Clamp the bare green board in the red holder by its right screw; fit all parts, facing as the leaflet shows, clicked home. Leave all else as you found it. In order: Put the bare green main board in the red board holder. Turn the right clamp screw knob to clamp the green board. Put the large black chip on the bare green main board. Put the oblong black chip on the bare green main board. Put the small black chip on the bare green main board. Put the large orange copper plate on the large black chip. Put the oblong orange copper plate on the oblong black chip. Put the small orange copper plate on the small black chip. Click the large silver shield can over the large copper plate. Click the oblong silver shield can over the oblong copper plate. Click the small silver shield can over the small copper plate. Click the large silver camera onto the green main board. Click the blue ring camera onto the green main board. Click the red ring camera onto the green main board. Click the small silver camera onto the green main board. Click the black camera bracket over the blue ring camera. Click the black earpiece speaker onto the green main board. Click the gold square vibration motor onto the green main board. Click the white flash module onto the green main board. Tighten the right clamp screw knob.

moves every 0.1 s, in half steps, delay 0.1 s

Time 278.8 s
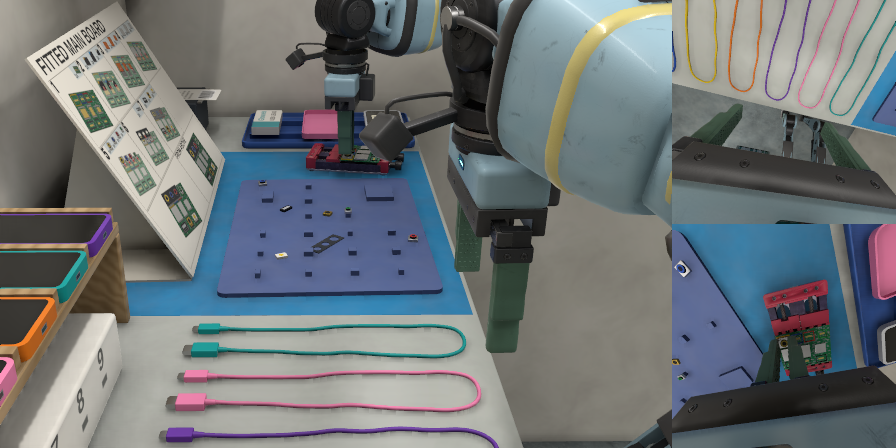C524 R506599537500600500516500599012e572557574 L533577375500600501495499600110e565538307

hold
R500500500
hold
hold
hold
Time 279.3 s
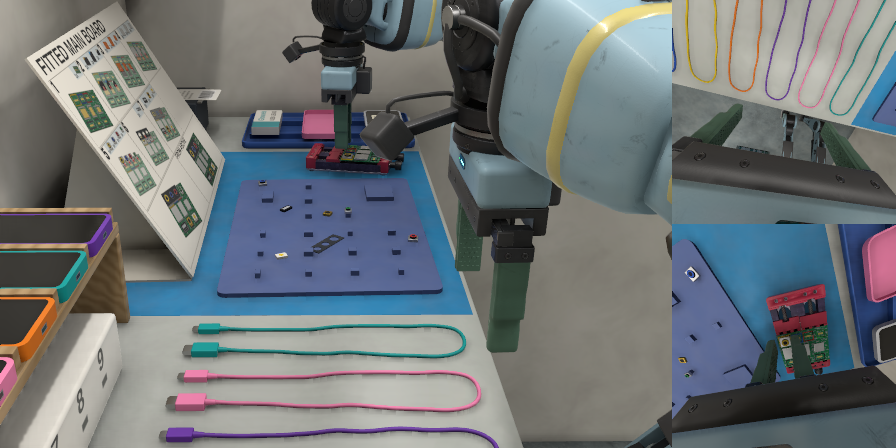C524 R505596537500600500516500599020e571557573 L533577375500600501495499600110e565538307

hold
R477500487500490500516
R451500471500480500500
R428500455500472500500
R416500448499468502500
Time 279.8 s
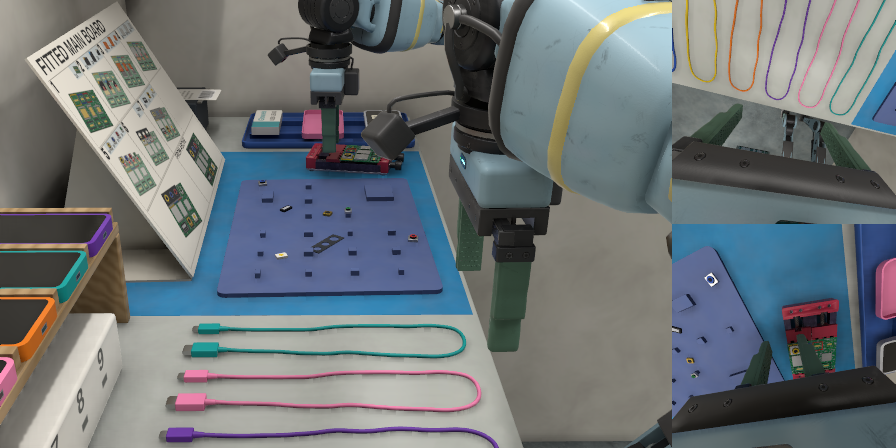C524 R500596535500600500509500600036e566557570 L533577375500600501495499600110e565538307

R413500449499466502500
R419500451502466501500e430494437
R428500455502472501500e442490441
R439500464499476502500e454494448
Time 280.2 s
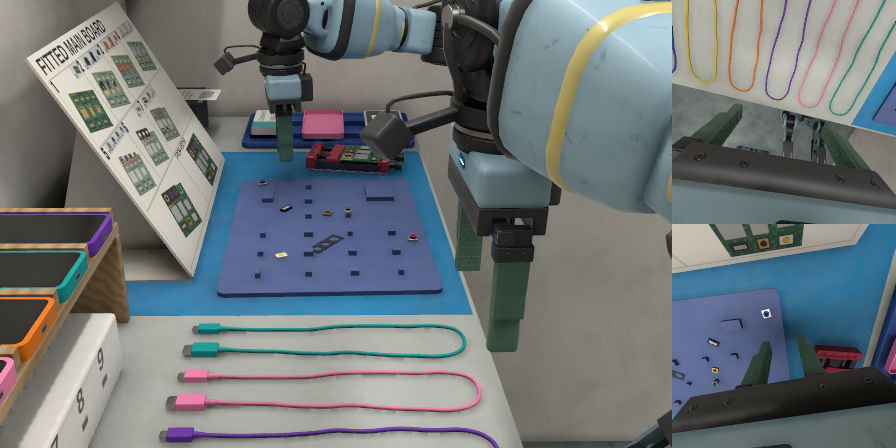C524 R482596524500600500485500599036e550558557 L533577375500600501495499600110e565538307

R457510476500484500500e467498461
R474516484502492501500
R488512493
R497504498499498502500
